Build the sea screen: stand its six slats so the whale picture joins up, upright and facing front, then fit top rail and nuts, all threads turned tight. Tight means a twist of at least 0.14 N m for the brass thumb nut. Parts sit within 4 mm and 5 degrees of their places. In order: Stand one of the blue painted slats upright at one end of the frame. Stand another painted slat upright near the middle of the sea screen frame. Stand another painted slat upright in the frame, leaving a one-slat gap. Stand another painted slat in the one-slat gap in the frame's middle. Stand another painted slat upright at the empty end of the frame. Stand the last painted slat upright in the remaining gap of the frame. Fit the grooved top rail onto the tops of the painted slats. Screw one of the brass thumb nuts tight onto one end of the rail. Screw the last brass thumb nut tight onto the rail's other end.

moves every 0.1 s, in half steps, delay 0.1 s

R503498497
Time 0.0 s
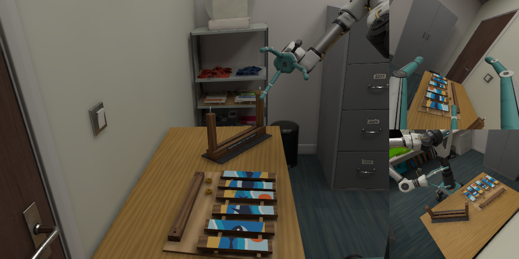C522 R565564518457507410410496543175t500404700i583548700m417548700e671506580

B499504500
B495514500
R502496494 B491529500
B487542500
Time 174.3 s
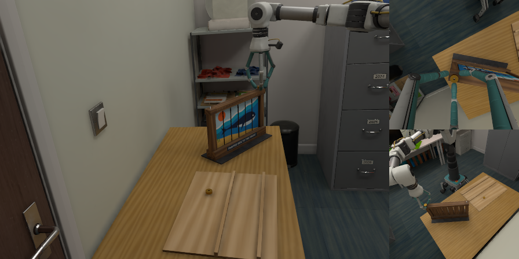C522 R563590581501600500413500451031t500478700i519511699m481511699e645524542

R501496498499350502500
R501496498499350502500
R503496497501350503500
R503496497502348501500
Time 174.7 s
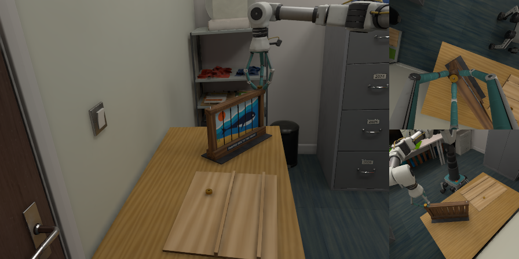C522 R563590581500600499476500403031t500478700i519511699m481511699e644524542

R503496497502348501500
R501496496500348500500
R501498496500350500500
R503496497500350500500
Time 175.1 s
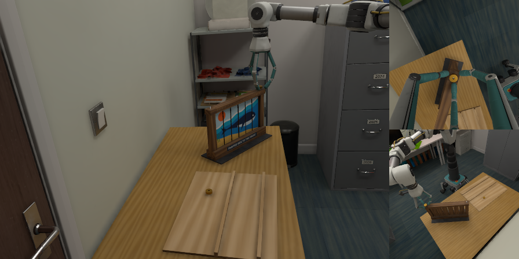C522 R563590581500600500556500417031t500478700i519511699m481511699e645524542

R503496499502350501500
R503496499502350501500e496496500
R503496499500350500500
R503496497500350500500
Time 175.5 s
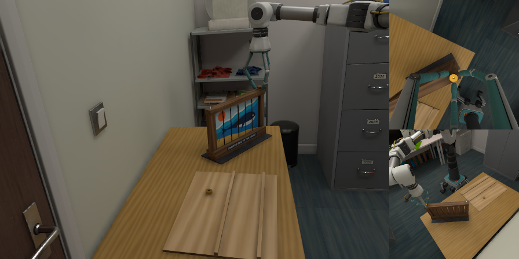C522 R563590581500600500599500484031t500478700i519511699m481511699e645524542

R503496497500350500500
R503496497500348500500
R501496496500348500500
R501496496500350500500
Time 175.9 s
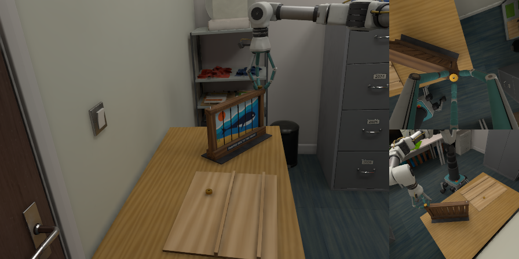C522 R563590581500600500579500561031t500478700i519511699m481511699e645523543

R501496496500350500500
R503496497500350500500
R503496497500350500500
R503496497500350500500
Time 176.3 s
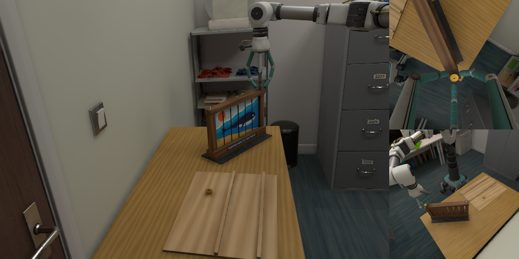C522 R563590581500600500509500600031t500478700i519511699m481511699e645523543

R501496498500356500500
R503498499500394500500
hold
R503498497500474500500
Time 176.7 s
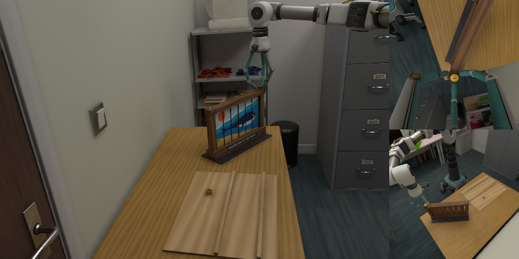C522 R563590581500600500438500578031t500478700i519511699m481511699e645523542

Rt500503500i498499500m502499500
Rt500508500i493496500m506496500
Rt500512500i490494500m509494500
Rt500505500i491495500m509495500
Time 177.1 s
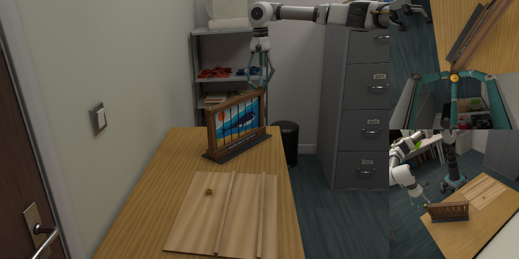C522 R563590581500600500429500570025t500482700i517509699m483510699e645523542

Ri497499499m501500500
Rt500506497i491495496m507496497
Rt500512495i485491493m513492494
Rt500514495i481489492m517490493
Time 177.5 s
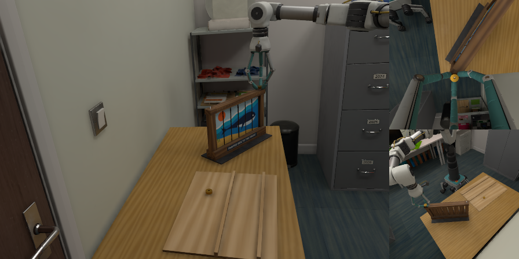C522 R563590581500600500429500570017t500487699i514508700m487507699e645523542

R503496497500508500500
R503496497500546500500
R503496497500590500500t500511496i485490494m514491494
R503496497500624500500t500509497i488492495m511493495
R503496497500640500500
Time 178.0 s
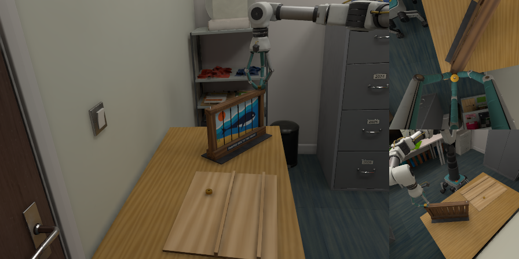C522 R563590581500600500444500583016t500487699i514508700m488508699e645523542

R501496498500646500500i485492494m511492495
R501496498500650500500t500511496i483492493m512491495
R503496499500650500500t500513496i481491493m514490494
R503496499502650501500m515490494
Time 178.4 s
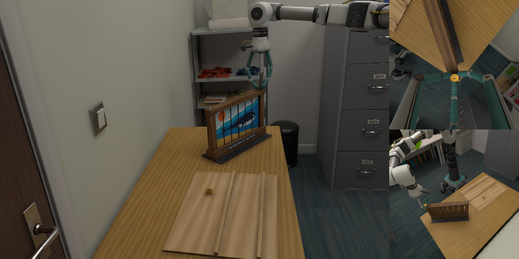C522 R563590581500600499518500598016t500486699i514507699m488507699e644523542

R503496497502650501500t500514495
R503496497502652501500
R503496499500652500500
R504496500500652500500
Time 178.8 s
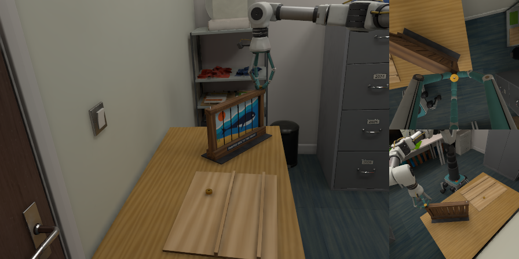C522 R563590581500600500584500554016t500486699i513507699m488507699e645524542

R505496498500650500500
R505496498500650500500
R505496498500650500500
R505496498500650500500i484490493e494496500
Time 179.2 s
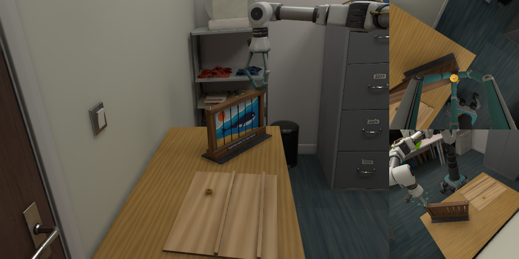C522 R563590581500600500597500474016t500486699i513507699m487507699e645524542

R503496497500652500500
R503496497500652500500
R503496497500650500500
R503496497500650500500i485489494m516490493
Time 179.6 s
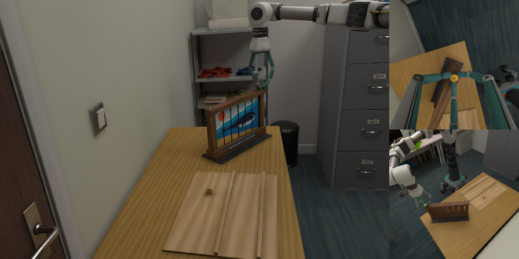C522 R563590581500600500547500412016t500486699i512507699m487507699e645523542

R503496497500650500500
R503496497500650500500
R505496498500650500500
R505496498500652500500
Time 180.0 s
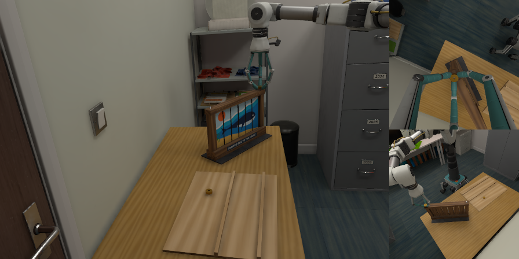C522 R563590581500600500467500405016t500486699i513507699m487507699e645523542

R503496497500652500500
R503496497500652500500
R503496497500650500500t500513496i484488493m516488493
R504496495500642500500
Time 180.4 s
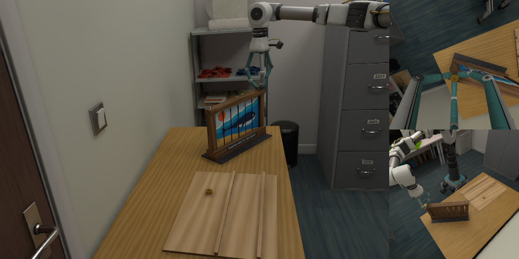C522 R563590581500600500408500460016t500487699i513508699m487507699e645523542

R504496495500604500500
R504496495500562500500
hold
hold
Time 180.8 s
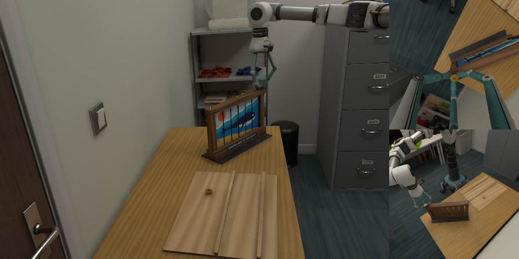C522 R563590581501600500402501521016t500487699i514507699m487506699e645523542

hold
Rm517491493
Rt500509497i487491495m513493495
Rt500503499i496497498m504498498
Rt500499500i501500500m499500500
Rt500499500i501500500m499500500
Rt500498500i501501500m499500500
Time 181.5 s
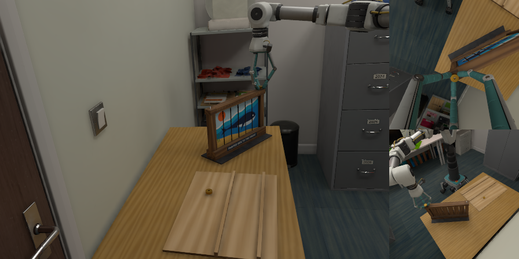C522 R563590581501600500403501526019t500486699i515508700m485507699e645523542

Rt500498500i502501500m499501500
Rt500494500i504502500m496503500
R503496499i503502500m496504500
Rt500496500m498503500
hold
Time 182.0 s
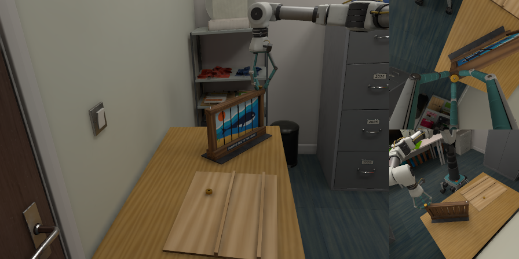C522 R563590581501600500403501526030t500479699i519510700m481510699e645523542

R503496497499492502500
R503496497499454502500t500499501
R503496497500410500500
R501496496500376500500
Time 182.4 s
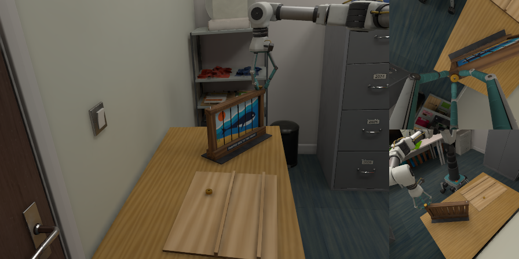C522 R563590581500600500401500514031t500478700i519511700m481511699e645523542

R501496496500360500500
R501496498502352501500
R503496499502350501500
R503496499502350501500
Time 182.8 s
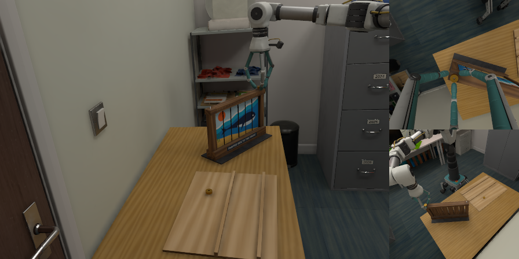C522 R563590581500600500418500442031t500478700i519511700m481511699e644523542

R503496497500350500500
R503498497500350500500
R503498497500350500500
R501498496500350500500
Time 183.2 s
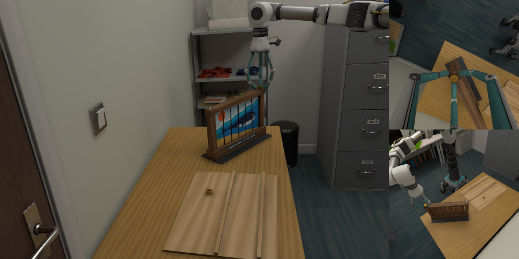C522 R563590581500600500487500401031t500478700i519511700m481511699e645523542

R501496496500350500500
R501496496500348500500
R503496497502348501500
R503496497502350501500
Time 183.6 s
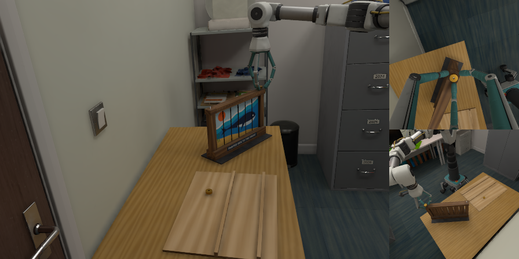C522 R563590581500600500564500423031t500478700i519511700m481511699e644524542

R503496497500350500500
R503496497500350500500
R501498496500350500500
R503498497500350500500
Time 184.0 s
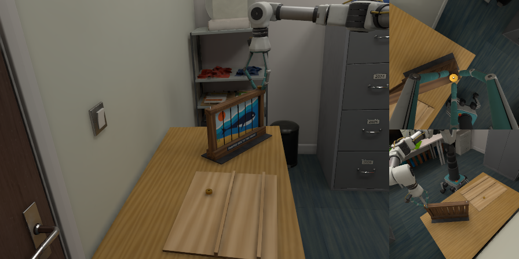C522 R563590581500600500600500494031t500478700i519511700m481511699e645524542

R503496497500350500500
R503496499500348500500
R501496498500348500500
R501496498499348502500
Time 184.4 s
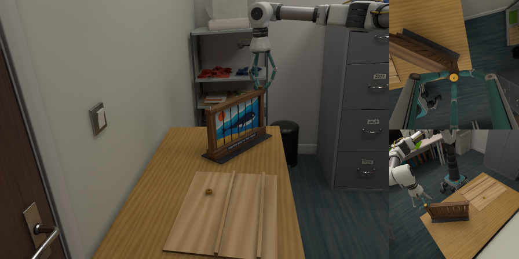C522 R563590581500600500572500569031t500478700i519511700m481511699e645524542

R501496496499350502500
R503496497500350500500e494496500
R503496497500350500500
R503496497500350500500
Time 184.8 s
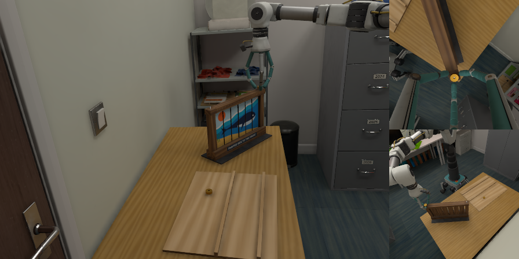C522 R563590581500600500498500600031t500478700i519511700m481511699e645523542

R503496497500358500500
R503498497500396500500
R503498497500438500500
hold
